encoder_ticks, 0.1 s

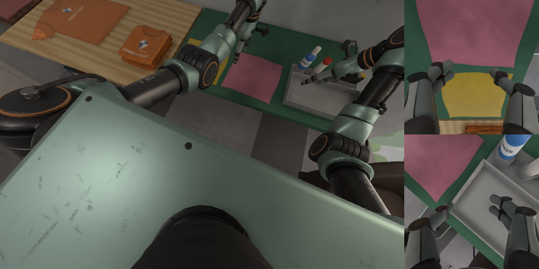R joints 47 9 74 29 -112 53, 645 -225 105, 15 35 -93, 70 -70 -15, 65, tips 0 -42 146, 12 41 147, -12 41 146. L joints 62 -14 44 -6 -106 10, 671 103 89, 0 0 -100, -100 0 0, 65, tips 0 42 146, 12 -40 147, -12 -40 147. Torso joints 631. Base. Camera 102 21 563, 28 14 -95, 43 -90 0
2583,2150,2891,2382,778,2656,65,0,-42,146,12,41,147,-12,41,146,2759,1893,2547,1975,838,2164,65,0,42,146,12,-40,147,-12,-40,147,631,0,0,2048

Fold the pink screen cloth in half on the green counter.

2656,2033,2749,2203,797,2446,65,0,-42,146,12,41,147,-12,41,147,2760,1893,2544,1976,839,2165,65,0,42,146,12,-41,147,-12,-41,147,631,0,0,2048
